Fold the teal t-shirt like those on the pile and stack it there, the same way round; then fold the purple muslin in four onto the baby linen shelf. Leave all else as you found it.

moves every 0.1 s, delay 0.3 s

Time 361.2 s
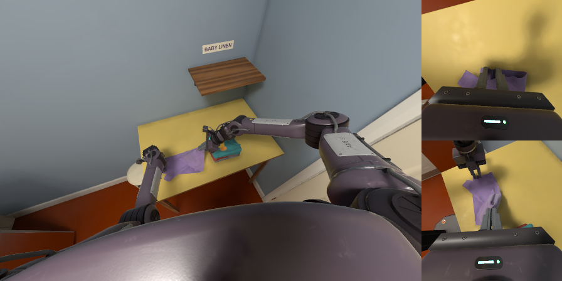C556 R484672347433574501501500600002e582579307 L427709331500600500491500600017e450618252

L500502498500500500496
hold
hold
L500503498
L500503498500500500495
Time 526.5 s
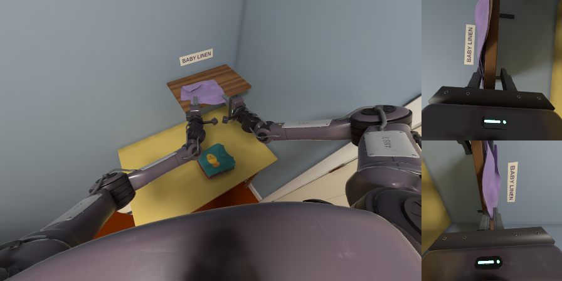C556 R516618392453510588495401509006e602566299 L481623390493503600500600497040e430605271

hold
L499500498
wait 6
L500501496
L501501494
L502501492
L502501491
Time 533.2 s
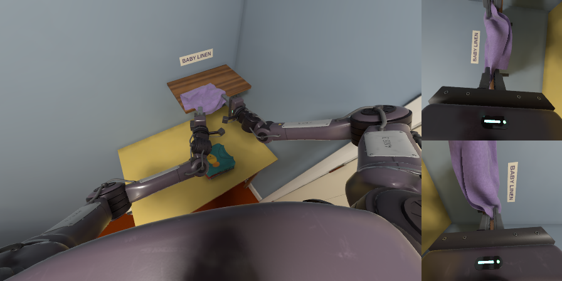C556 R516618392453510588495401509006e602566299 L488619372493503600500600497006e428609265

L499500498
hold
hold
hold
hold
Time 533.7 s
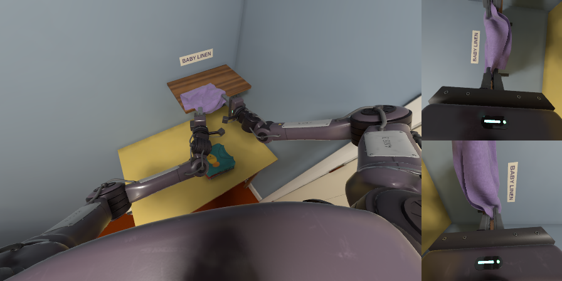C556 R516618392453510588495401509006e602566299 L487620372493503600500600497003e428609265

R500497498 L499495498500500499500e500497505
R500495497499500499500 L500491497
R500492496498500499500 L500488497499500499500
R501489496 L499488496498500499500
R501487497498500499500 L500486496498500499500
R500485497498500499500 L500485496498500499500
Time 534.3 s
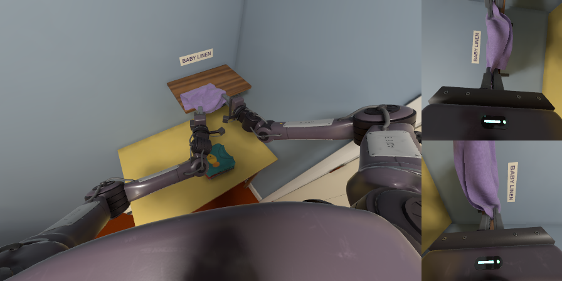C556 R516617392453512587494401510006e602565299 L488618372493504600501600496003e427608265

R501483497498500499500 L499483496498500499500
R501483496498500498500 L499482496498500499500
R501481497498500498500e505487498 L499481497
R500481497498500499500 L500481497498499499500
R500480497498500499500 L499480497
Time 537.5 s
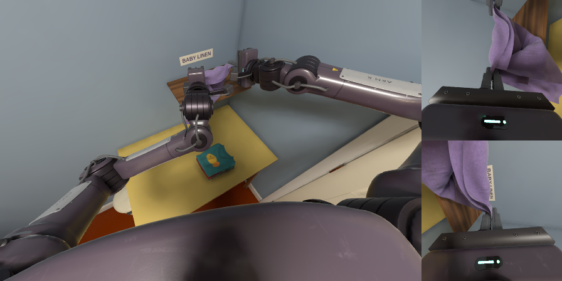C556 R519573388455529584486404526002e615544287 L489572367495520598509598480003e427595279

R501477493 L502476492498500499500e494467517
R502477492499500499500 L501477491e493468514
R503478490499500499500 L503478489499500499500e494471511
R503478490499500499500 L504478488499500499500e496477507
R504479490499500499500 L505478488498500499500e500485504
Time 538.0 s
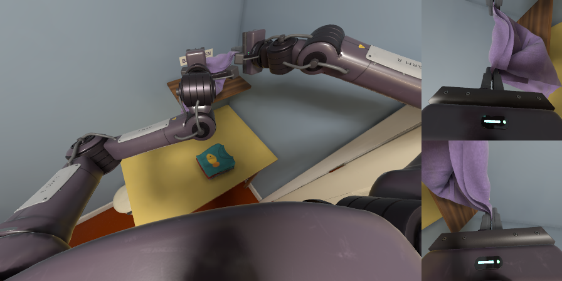C556 R521559384455532583485405528002e616540285 L491558364495523597510597477003e425577289

R503481489 L504480488e501490502
R503482490499500500500 L504482489e501494502
R503483490 L504483489
R503485491499500499500 L503484490499500499500
R503485491 L503486490
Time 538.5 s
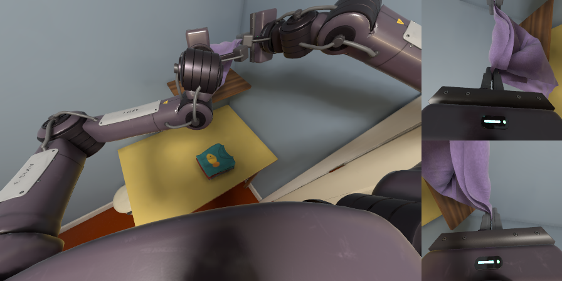C556 R523549380455534583484406530002e617538283 L493548360495526597512596475003e423565292

R502487491 L503488491
R502489492 L502489492
R501493495 L501493494
hold
hold
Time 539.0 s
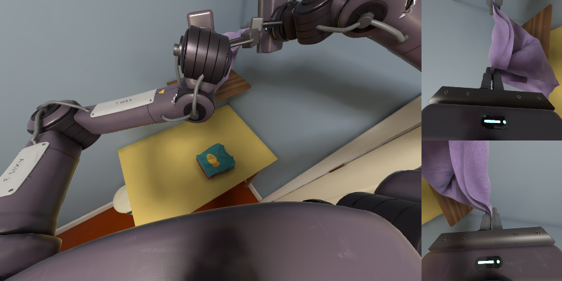C556 R526541376456535582483406531002e618536281 L496540355495527596512596474003e424558294

hold
hold
hold
L498499497
hold
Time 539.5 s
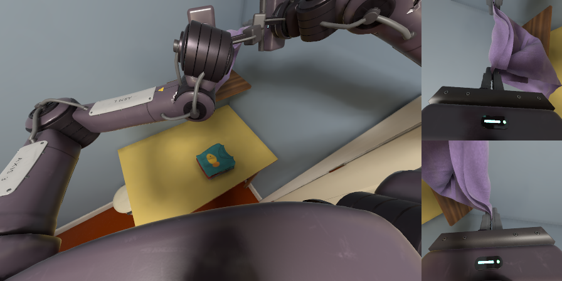C556 R526541376456535582483406531002e618536281 L496540355495527596512596474003e424558294

hold
hold
hold
hold
hold
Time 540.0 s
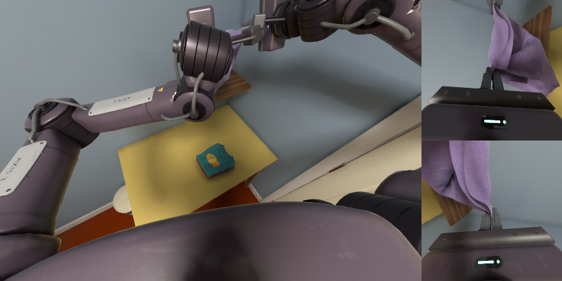C556 R526541376456535582483406531002e618536281 L496540355495527596512596474003e424558294

hold
hold
hold
hold
hold
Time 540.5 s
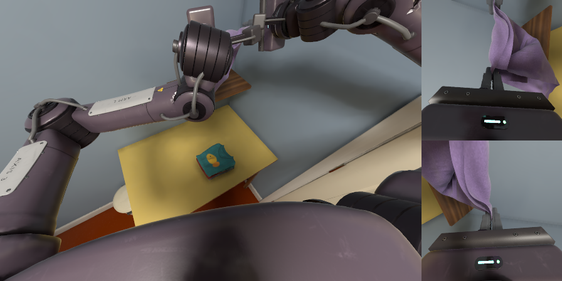C556 R526541376456535582483406531002e618536281 L496540355495527596512596474003e424558294

hold
hold
hold
hold
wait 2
R499498497501500497500 L500501498501501497500
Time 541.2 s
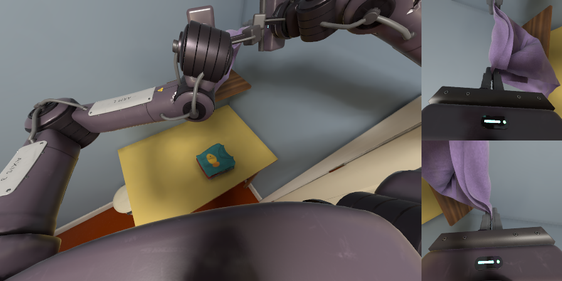C556 R526541376456535582483406531002e618536281 L496540355495527596512596474003e424558294

R499496496503500494500 L500504498502501494500
R499495496504500493500 L499506498504500493500
R498495497504501493500 L499506498504500493500
R498494498505501492500 L500506498504501492500
R499494498505500491500 L500507499505501491500
R499494498505501491500 L500507499506500491500
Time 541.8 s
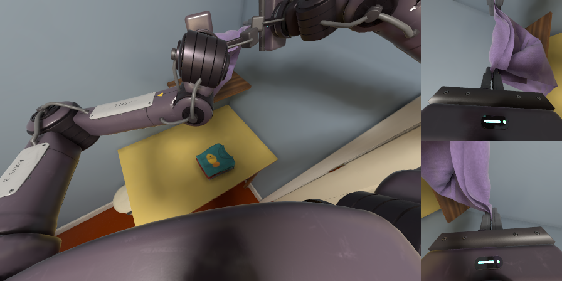C556 R526539375459535584475407527002e617534282 L496542355498523597520595478003e422560293

R498494497505501490500e495490504 L501508499506500491500
R498493496506501490500 L502508498506501490500e496513496
R498493496506501489500 L502508498506501489500e496514496
R496494496506500489500 L502508498506501488500
R496494497506500488500 L502508499506501488500
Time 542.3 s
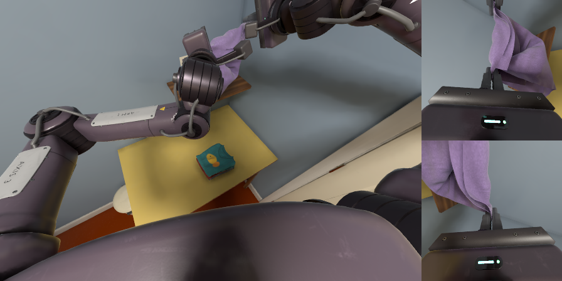C556 R526537375465534587461410520002e616531283 L497546356502514599534593486003e420562292

R497494497506501488500 L503509499506500488500
R496493496507501488500 L504509499506500488500
R495493495507501488500 L505508499507500488500
R495493495507501487500 L505508499507500487500e508524496
R494494495506500487500 L504508499506501487500e508533492
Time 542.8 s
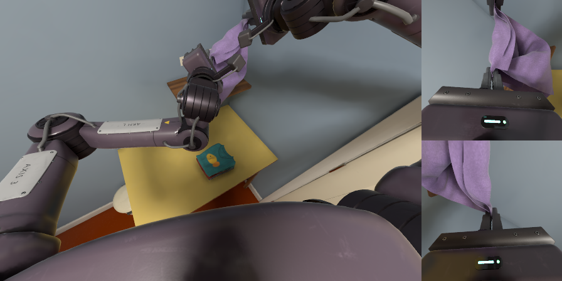C556 R525534374474529592441420509002e612526286 L499551357505501600556583497003e421565292

R493494495506500487500 L504508499506501488500e508532491
R493495494506501488500 L504507500507500488500e510529491
R494495495506501488500 L505506500507500487500e511527490
R493495495506500488500 L505506500506501488500e511525489
R493496495506500488500 L506506500506501488500e512524489
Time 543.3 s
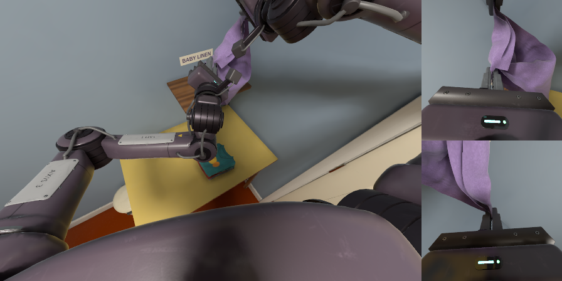C556 R522530372481523595423436500002e607521290 L501556358504487599574567505003e426580288

R493497494506501488500 L505505500506500488500e513522489
R492497494506501489500 L505504501506500489500e514520489
R492497495505500489500 L504504501505500489500e514519488
R493497495505500489500 L504504500505501490500e515519488
R494498495504500490500 L504503500504500490500e515517488
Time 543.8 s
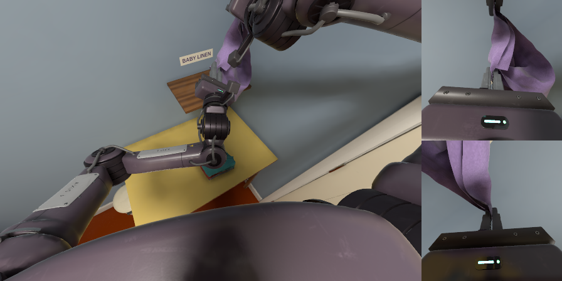C556 R519529370487516598411455495002e601517292 L505560359500475597587547512003e434593282

R493498495504500491500 L505502500504500491500e516515488
R494498495504501492500e490491502 L505502500504500491500e515511490
R494499495504501492500e490489500 L503502500504500492500e513508492
R493499496503500493500e491490500 L502501499503501493500
R494499496503500494500e493492499 L502501499503501494500e511506494
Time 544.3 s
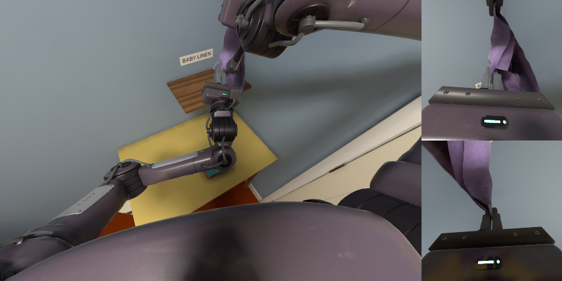C556 R516528369489510599404472492002e598514294 L508562360496468595594531514003e441601277

R496499497502500496500 L501501499502500496500
hold
hold
hold
hold
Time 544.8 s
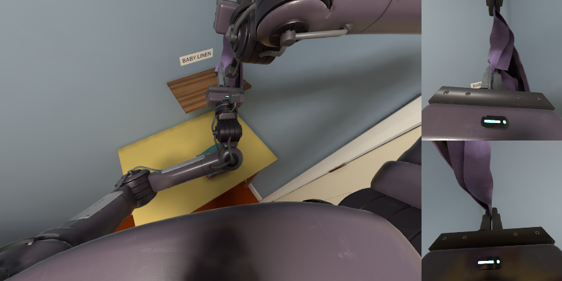C556 R514528368490506599402484491002e593508293 L510563361492464593597518515003e447604273

hold
R498499497
R498499497
R498499497
hold
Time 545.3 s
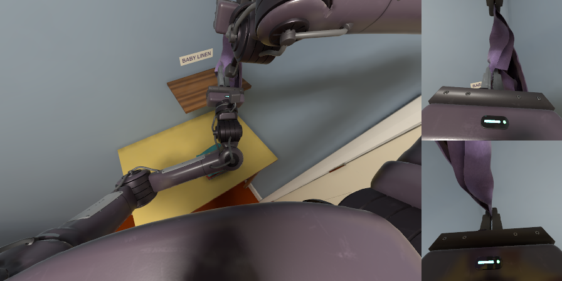C556 R514528368490506599402484491002e593508293 L509563361492464593597518515003e447604273

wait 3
L499500498500500500512
L499501498500500500527e503504495
L499502499e505506492
L500502499500500500540e505505493
L500502499500500500540e504505494
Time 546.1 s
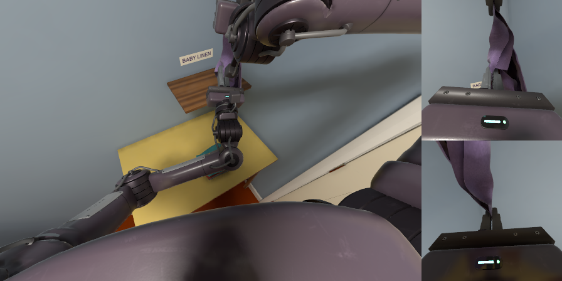C556 R514528368490506599402484491002e593508293 L509563361492464593597518515003e448605272

L500503499500500500539e504505494
L500502499e504504494
L500501498e504503495
Le503502497
L499499498
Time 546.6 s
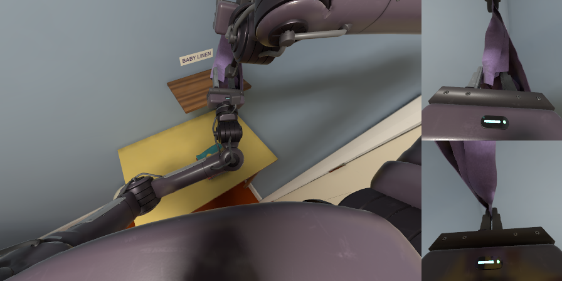C556 R514528368490506599402484491002e593508294 L510565362492464593597518515050e450608268

hold
hold
hold
hold
hold
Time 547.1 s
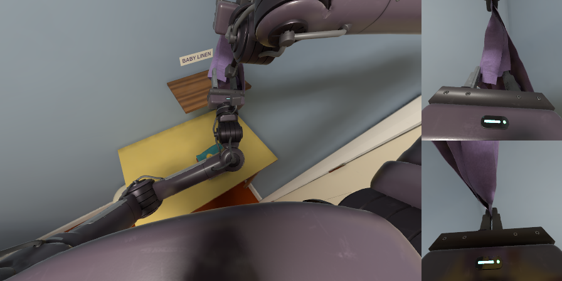C556 R514528368490506599402484491002e593508294 L510565362492464593597518515050e451609268

hold
hold
hold
hold
hold
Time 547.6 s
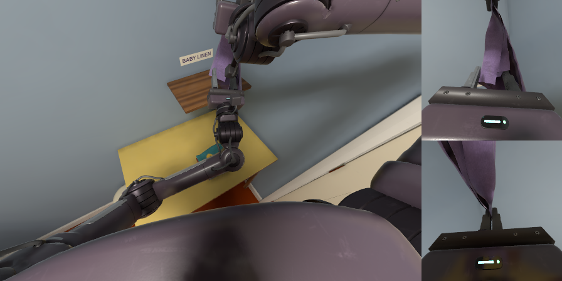C556 R514528368490506599402484491002e593508294 L510566362492464593597518515050e451609268

hold
hold
hold
hold
hold
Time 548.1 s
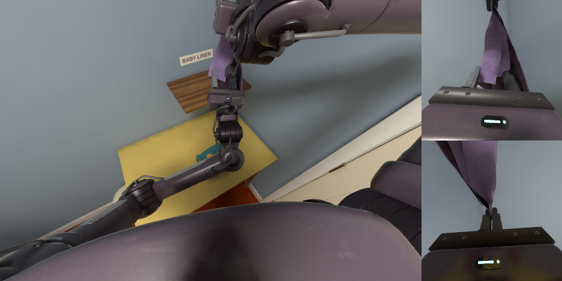C556 R514528368490506599402484491002e593508294 L510566362492464593597518515050e451609268

hold
hold
hold
hold
hold
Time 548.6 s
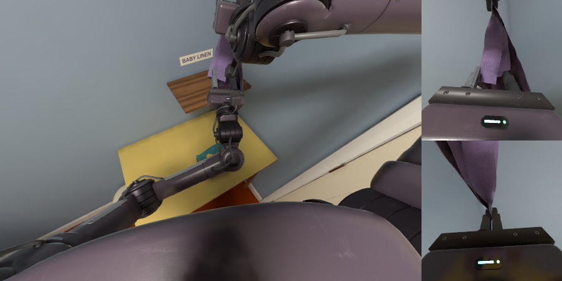C556 R514528368490506599402484491002e593508294 L510566362492464593597518515050e451609268

hold
hold
hold
hold
hold
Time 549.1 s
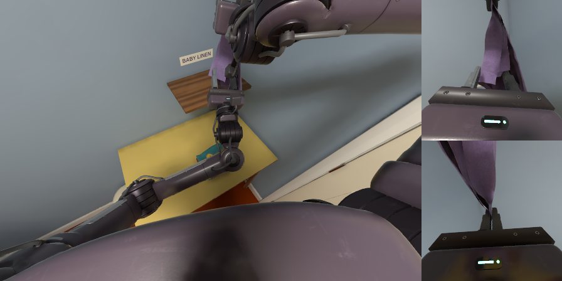C556 R514528368490506599402484491002e593508294 L510566362492464593597518515050e451609268

hold
hold
hold
hold
hold
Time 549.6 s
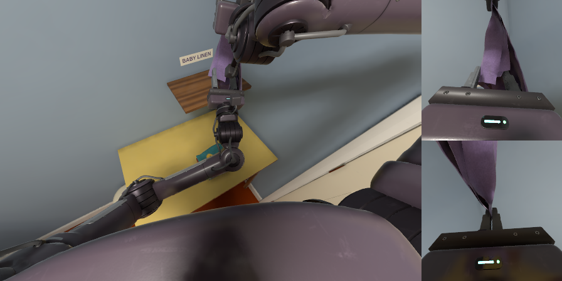C556 R514528368490506599402484491002e593508294 L510566362492464593597518515050e451609268

hold
hold
hold
L498501495
L498502490
L499503487
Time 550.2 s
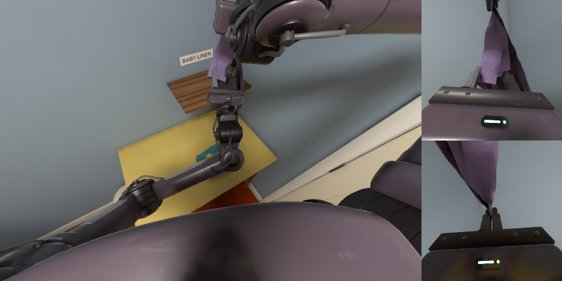C556 R514528368490506599402484491002e593508294 L510566362492464593597518515050e451609268

L499504486e501507490
L499504485e503510485
L499504484e502509487
L499503486e501506489
L499503488e501505490
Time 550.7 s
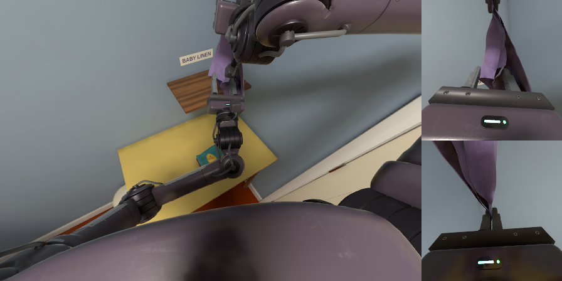C556 R514528368490506599402484491002e593508294 L510568356492464593597518515050e450612263

L498502491e502505491
L498502495e503504492
L499500497
hold
L499499498
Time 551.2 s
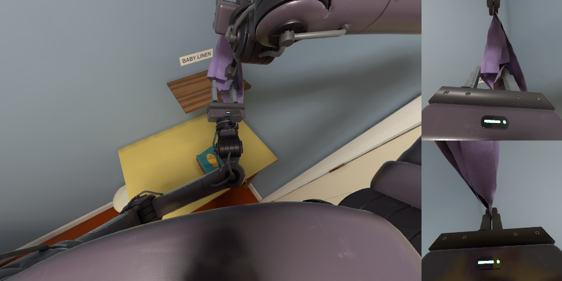C556 R514528368490506599402484491002e593508294 L510570351492464593597518515050e451616257

hold
hold
hold
hold
hold
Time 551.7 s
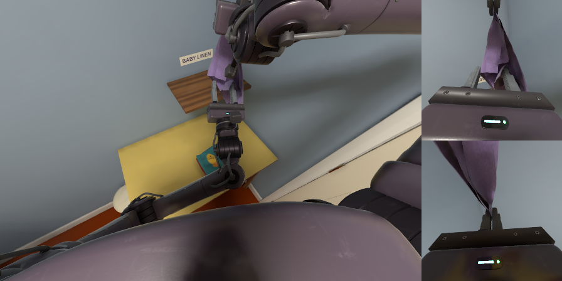C556 R514528368490506599402484491002e593508294 L510570351492464593597518515050e451616257

L498501498497502500500
L498502498494503500500
L497503497493504500500
L496504496492505500500
L496504495491505500500
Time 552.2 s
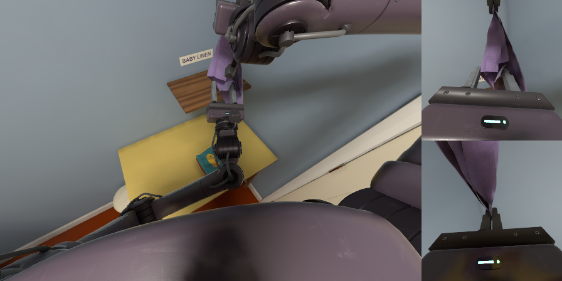C556 R514528368490506599402484491002e593508294 L510570351494467594597519513050e450616256

L496505495490505500500
L495505495489506500500
L495506495489506500500
L494506494488506500500
L493506494488507501500
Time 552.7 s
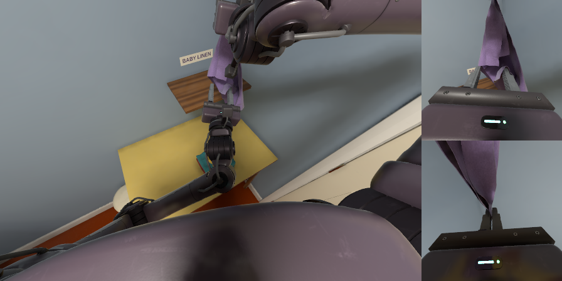C556 R514528368490506599402484491002e593508294 L508573349504486599598520498050e445618253

L494506493488507502500
L493506492487505502500
L493506491487505502500
L494506491488506503500
L493505491488505503500
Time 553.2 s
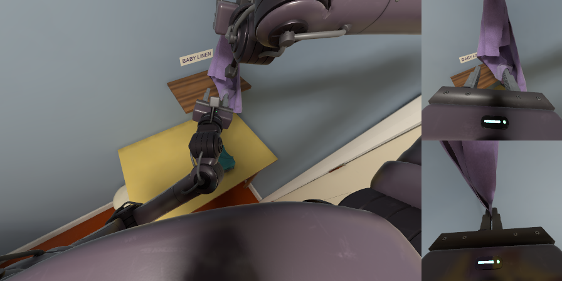C556 R514528368490506599402484491002e593508294 L505577347515507599597520483050e441618251

L492505492489504502500e498498506
L492504492490504502500e497498505
L492504492490504502500
L494503492491503502500
L495503493493503502500
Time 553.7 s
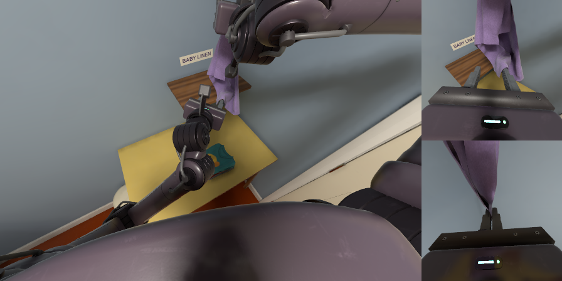C556 R514528368490506599402484491002e593508294 L501581342524532592593519469050e439618253

L497501495
hold
hold
hold
hold
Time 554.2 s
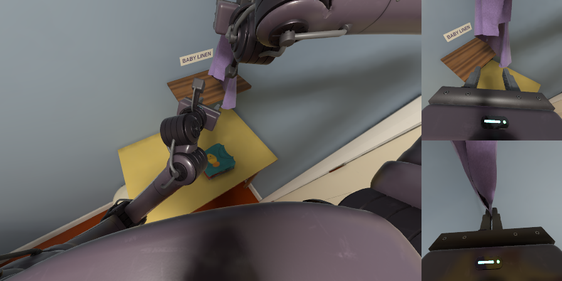C556 R514528368490506599402484491002e593508294 L500582340527542587591518463050e438617254

hold
hold
hold
hold
hold
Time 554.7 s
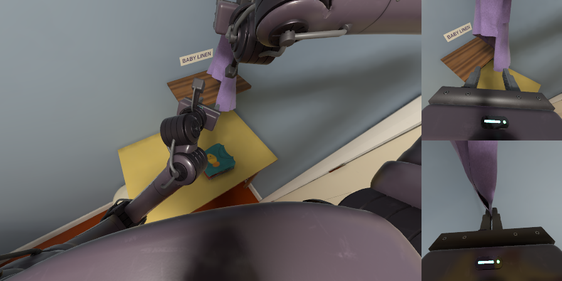C556 R514528368490506599402484491002e593508294 L500582340527542587591518463050e438617254

hold
hold
hold
hold
hold
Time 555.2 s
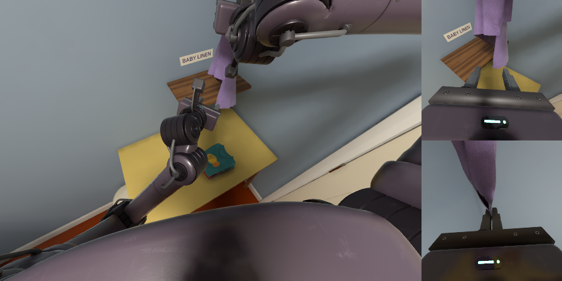C556 R514528368490506599402484491002e593508294 L500582340527542587591518463050e438617254

hold
hold
hold
hold
hold
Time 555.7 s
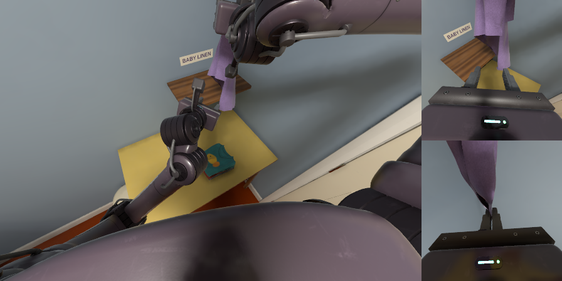C556 R514528368490506599402484491002e593508294 L500582340527542587591518463050e438617254

hold
hold
hold
hold
hold
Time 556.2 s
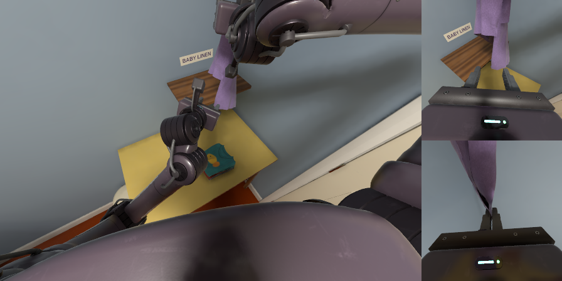C556 R514528368490506599402484491002e593508294 L500582340527542587591518463050e438617254

hold
hold
hold
hold
hold
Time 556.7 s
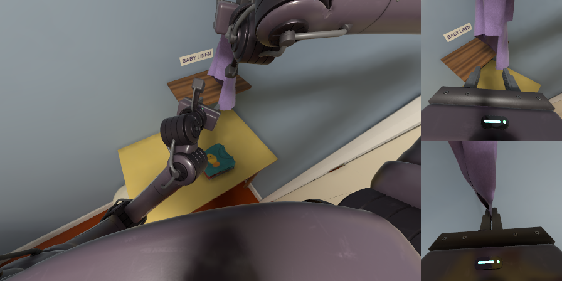C556 R514528368490506599402484491002e593508294 L500582340527542587591518463050e438617254

hold
hold
hold
hold
hold
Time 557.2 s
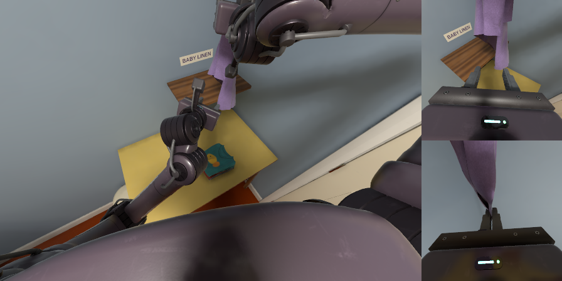C556 R514528368490506599402484491002e593508294 L500582340527542587591518463050e438617254

hold
hold
hold
hold
hold
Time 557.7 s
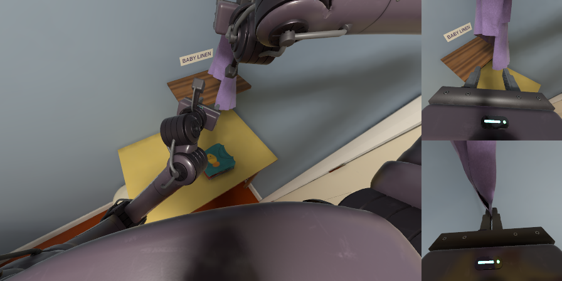C556 R514528368490506599402484491002e593508294 L500582340527542587591518463050e438617254

hold
hold
hold
hold
hold
